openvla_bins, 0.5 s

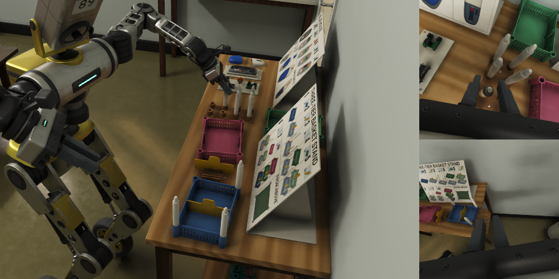R -216 40 782, 73 49 47, 10 61 -79, 15. L 74 -192 1625, 59 65 48, -3 61 -79, 32. Base. Camera 920, 4 -80 -60

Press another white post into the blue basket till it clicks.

128 128 128 128 128 128 34 128 140 137 128 128 128 74 128 128 128
